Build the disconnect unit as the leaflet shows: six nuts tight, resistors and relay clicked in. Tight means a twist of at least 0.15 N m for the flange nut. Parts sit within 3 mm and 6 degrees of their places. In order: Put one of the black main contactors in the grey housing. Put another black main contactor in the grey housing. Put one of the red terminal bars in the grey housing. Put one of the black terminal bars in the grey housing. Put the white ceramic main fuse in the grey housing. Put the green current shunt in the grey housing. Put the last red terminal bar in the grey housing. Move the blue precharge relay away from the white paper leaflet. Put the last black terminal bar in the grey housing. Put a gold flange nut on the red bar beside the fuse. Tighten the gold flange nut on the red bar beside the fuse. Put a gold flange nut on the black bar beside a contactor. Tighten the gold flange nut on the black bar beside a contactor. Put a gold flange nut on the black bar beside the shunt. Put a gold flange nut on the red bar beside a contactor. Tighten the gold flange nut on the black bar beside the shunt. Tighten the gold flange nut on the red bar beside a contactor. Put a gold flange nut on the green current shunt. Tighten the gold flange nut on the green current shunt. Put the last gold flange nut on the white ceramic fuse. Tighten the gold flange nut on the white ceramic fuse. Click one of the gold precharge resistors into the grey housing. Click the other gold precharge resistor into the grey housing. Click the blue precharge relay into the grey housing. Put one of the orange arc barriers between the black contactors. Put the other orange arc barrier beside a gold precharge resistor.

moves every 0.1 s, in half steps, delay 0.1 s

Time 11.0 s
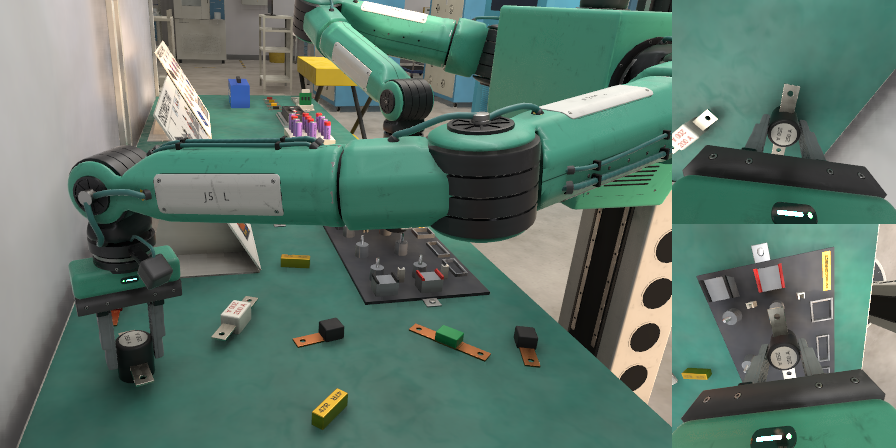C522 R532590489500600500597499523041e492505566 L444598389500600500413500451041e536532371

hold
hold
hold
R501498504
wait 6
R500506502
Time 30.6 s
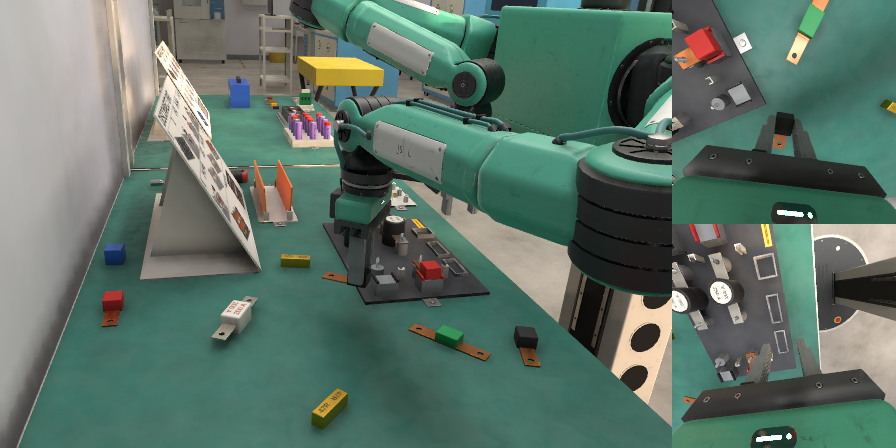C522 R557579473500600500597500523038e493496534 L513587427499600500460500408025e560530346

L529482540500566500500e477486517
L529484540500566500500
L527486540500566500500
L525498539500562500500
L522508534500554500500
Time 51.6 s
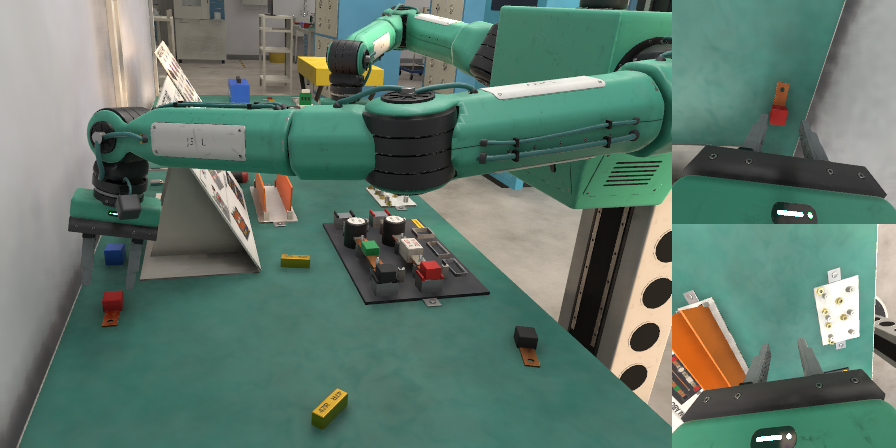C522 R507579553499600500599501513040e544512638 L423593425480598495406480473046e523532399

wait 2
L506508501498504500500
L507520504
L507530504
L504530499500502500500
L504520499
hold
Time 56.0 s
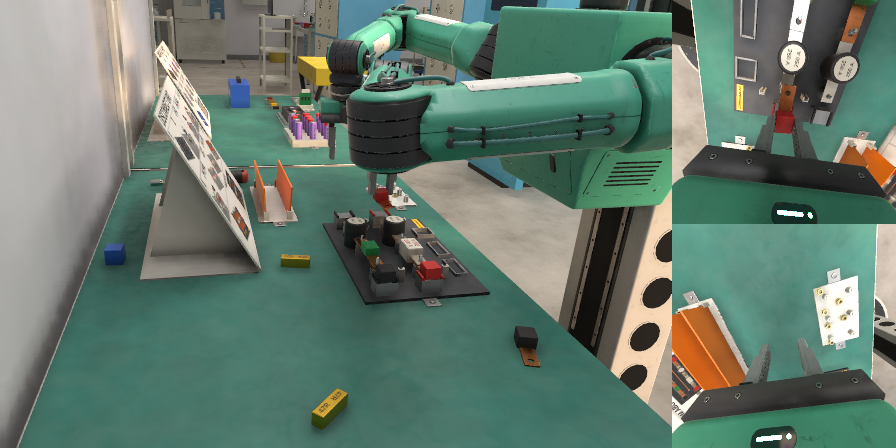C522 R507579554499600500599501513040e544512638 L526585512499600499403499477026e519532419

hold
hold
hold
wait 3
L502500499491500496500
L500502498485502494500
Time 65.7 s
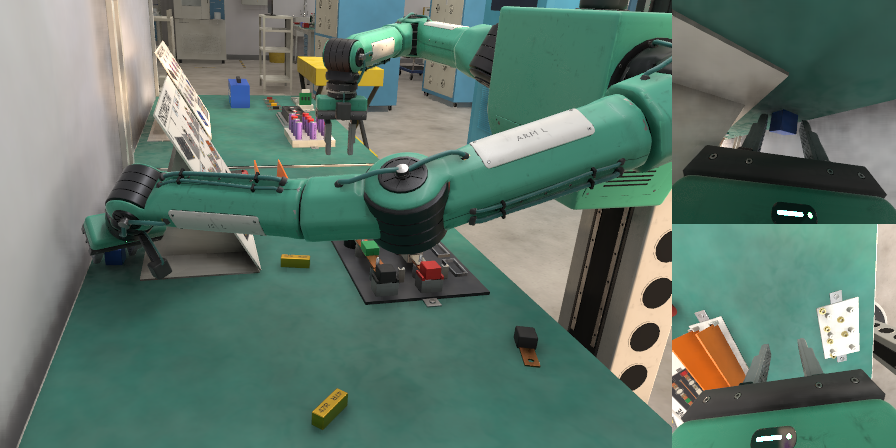C522 R505579563499600500599501513040e554517642 L410600463455568558421500438039e525553409

hold
hold
hold
L513488491
L522480479
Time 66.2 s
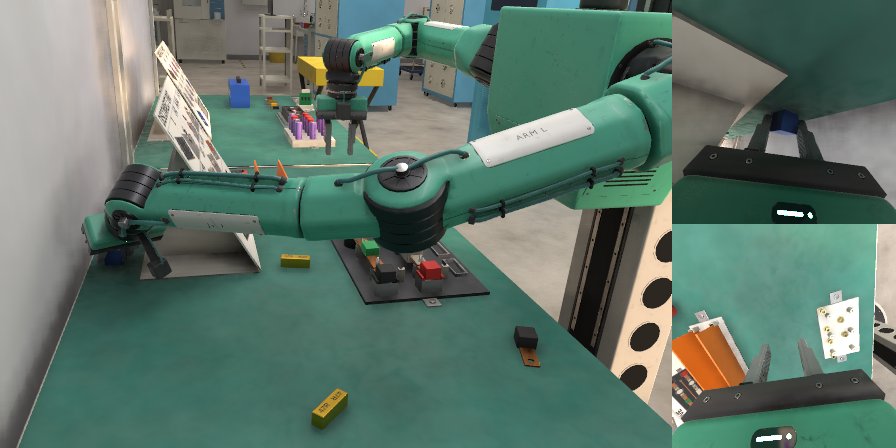C522 R505579563499600500599501513040e554517642 L410600463455568558421500438037e525553409

L535478457e522504429
L547480442e532506411
L555484433e539510409
L558486432e544510414
L563486435502502500500e547508417
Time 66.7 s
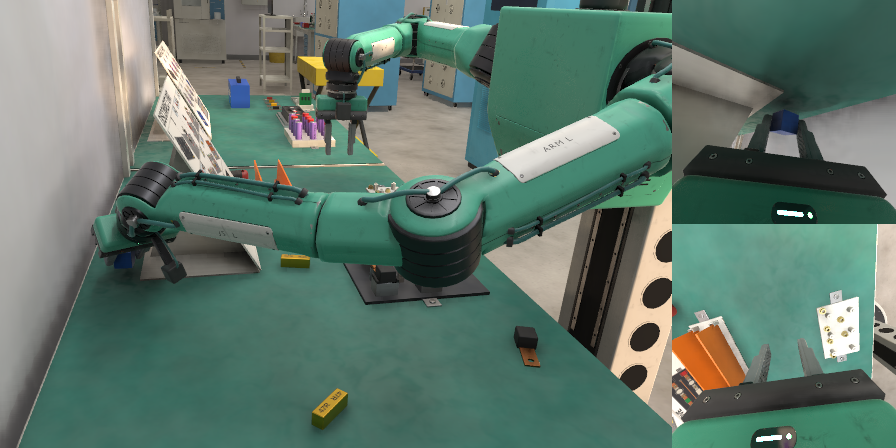C522 R505579563499600500599501513040e554518642 L419595451454568557422500438037e532555388

L572488440502504500500
L583490446500508500500
L596490453500512498500
L605492466500516498500
L612494472502518500500e571504431
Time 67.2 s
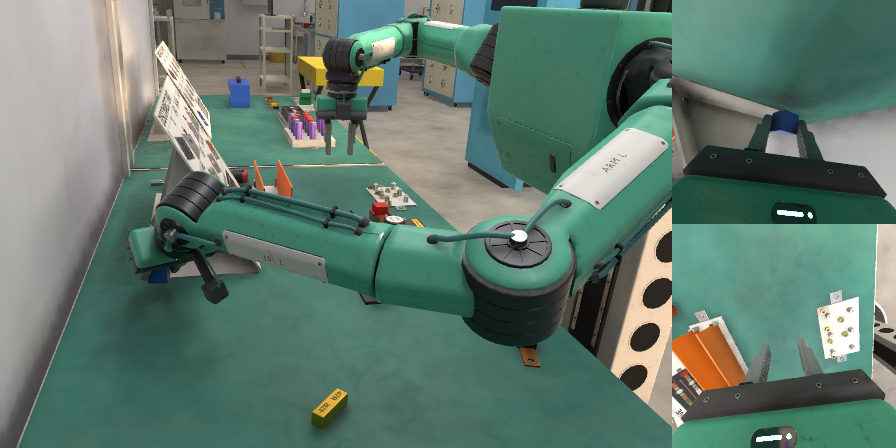C522 R505579563499600500599501513040e554517642 L439593437457568559419500441037e548557365

L615496477502518500500
L617496477500518498500
L614496479500518498500
L613498476500518500500
L602504480502516500500
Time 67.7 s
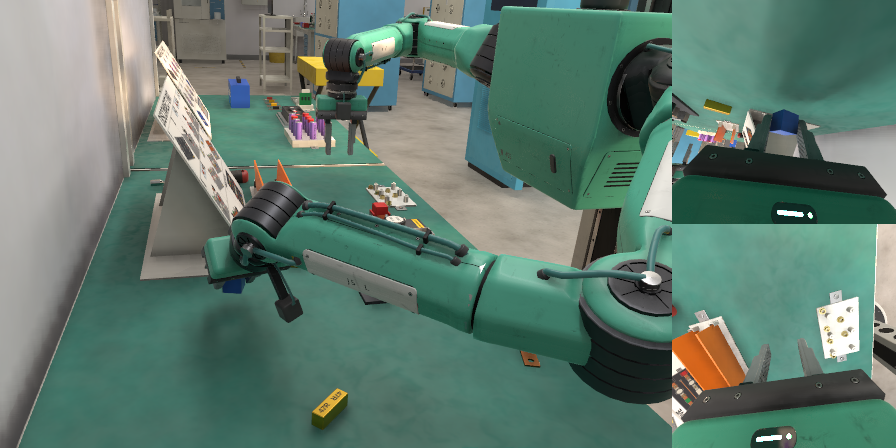C522 R505579563499600500599501513040e554518642 L469592430467568565411500454037e569557348

L587512482502514499500e559496469
L558520490500510498500e537498482
L528522495500506500500e516502494
L511516498
hold
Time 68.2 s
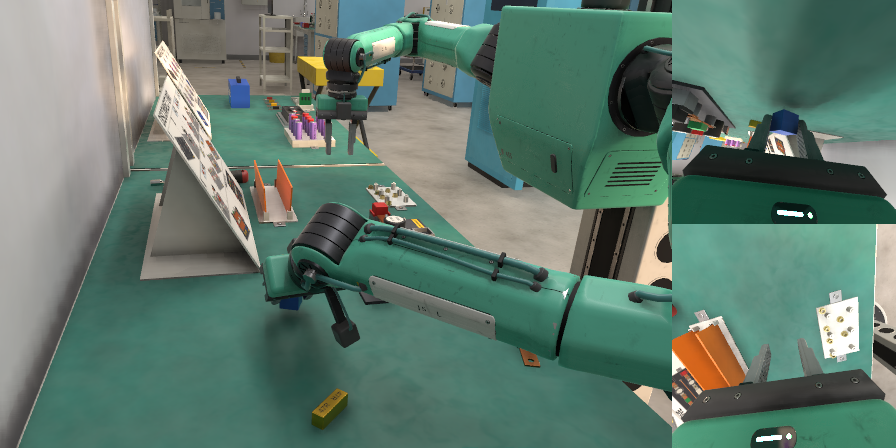C522 R505579563499600500599501513040e554517642 L487596426474568568407500464037e582557341

hold
hold
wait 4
L502506500
L502512500
L502512500
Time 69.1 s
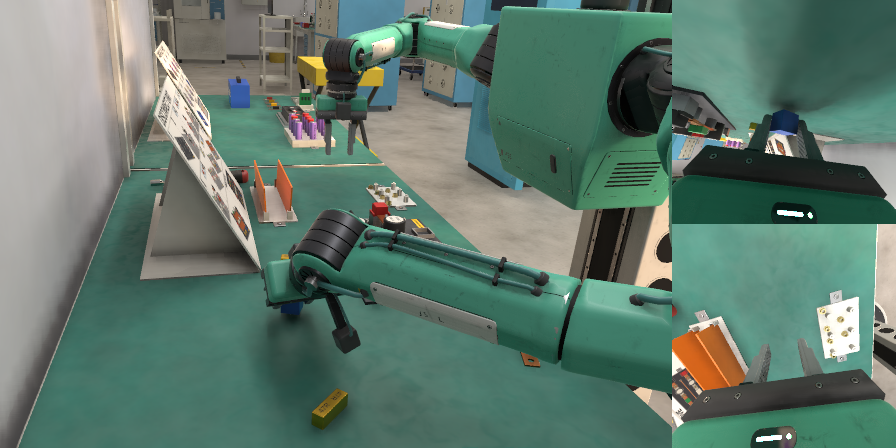C522 R505579563499600500599501513040e554518642 L488598426474568568407500464037e583557341

L502508499
L502504499
hold
hold
L502502500500500500513
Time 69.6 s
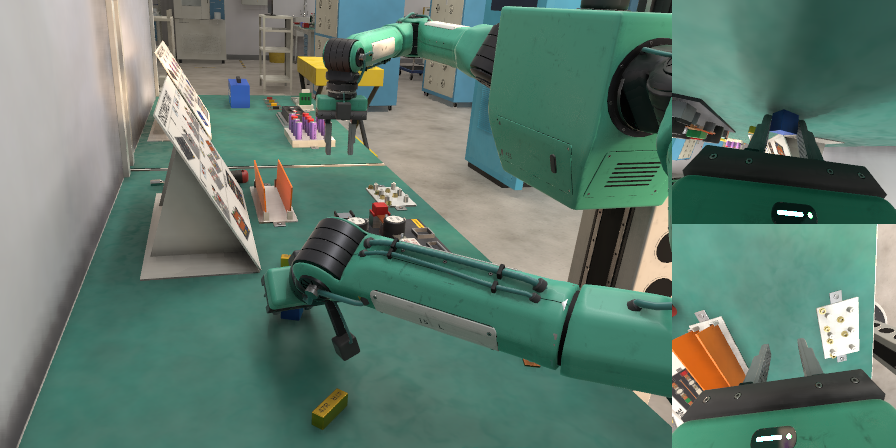C522 R505579563499600500599501513040e554518642 L487600426474568568407500464037e583558341

hold
hold
hold
L503486495
L507470487
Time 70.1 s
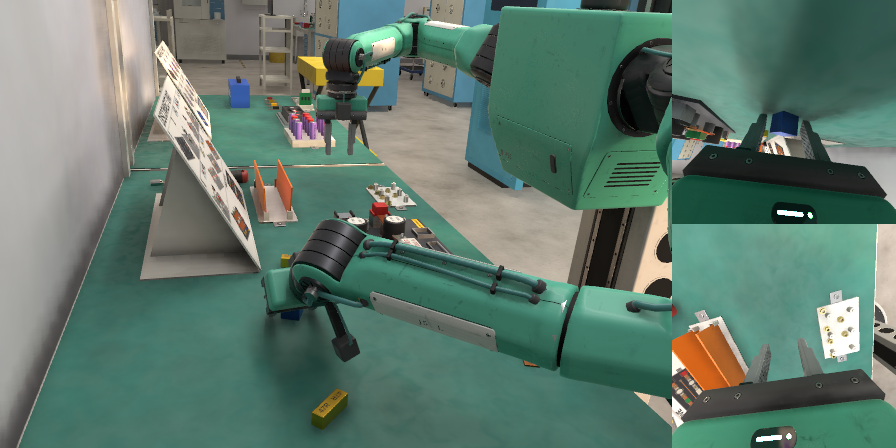C522 R505579563499600500599501513040e553518642 L488600426474568569407500464050e583558341

L518456476494504499500
L540452464483510494500
L565458452469520490500
L591468440454530487500
L603476433443534488500
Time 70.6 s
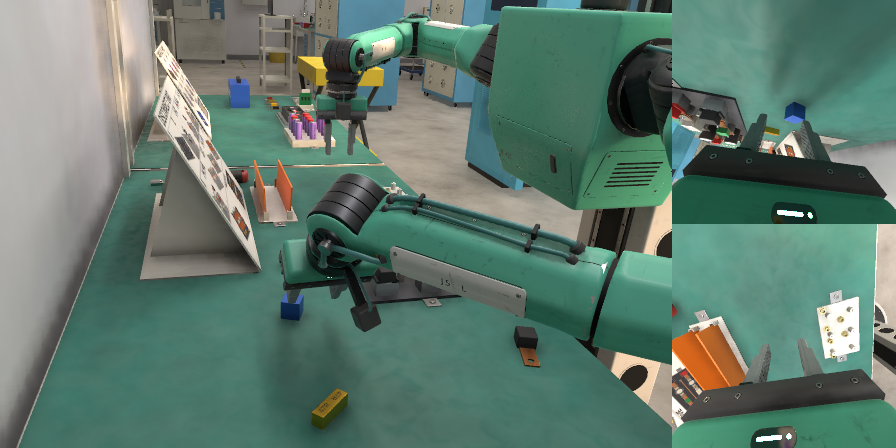C522 R505579563499600500599501513040e554518642 L498590417484580558403500474050e586550337

L606478429438536491500
L602478430440536493500e521446482
L595478433443534496500e522454487
L575480446453528499500
L552486463467518500500
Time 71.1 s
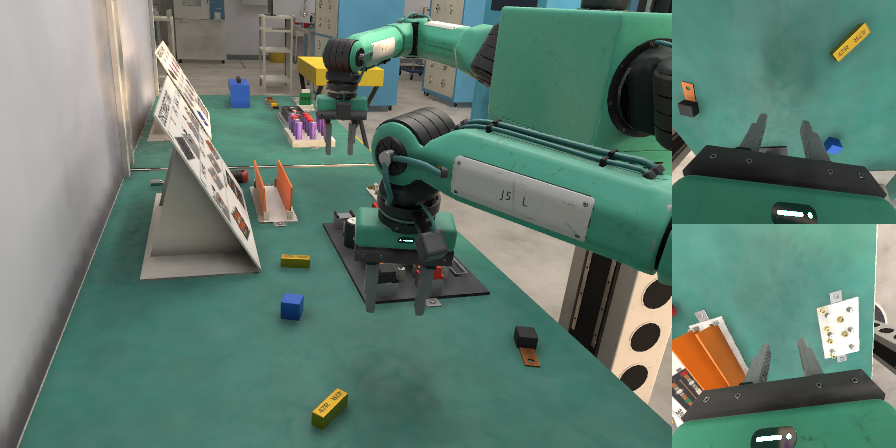C522 R505579563499600500599501513040e553518642 L524584399500599512400499505050e593536331

L530492479482510500500
hold
L505498497498502500500
hold
L502500500
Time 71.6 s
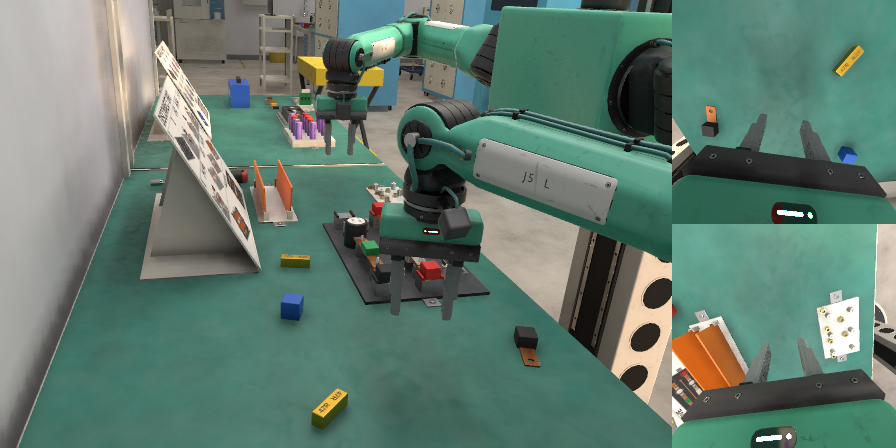C522 R505579563499600500599501513040e553517642 L529583395500600500401500512050e596534330

B497499500
B486498499
B471497499
B458495499
B449493498
